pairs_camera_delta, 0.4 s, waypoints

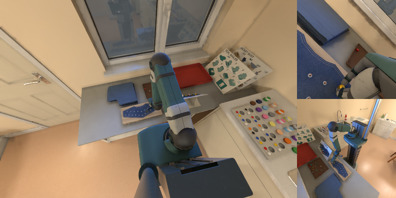R 21 65 985, 0 51 86, -29 -82 49, 2, tips 15 34 124, 16 58 126, 6 44 68. Base. Camera 933, 0 -51 -86

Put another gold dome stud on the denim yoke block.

position x=+0 y=+4 z=+6 rotation rx=+0.1 ry=+0.1 rz=+0.0 grip=-2 thumb thumb_x=+0 thumb_y=+6 thumb_z=-2 index index_x=+1 index_y=-7 index_z=-2 middle middle_x=+0 middle_y=+0 middle_z=+0 | base forward=+0 left=+0 turn_left=+0.0
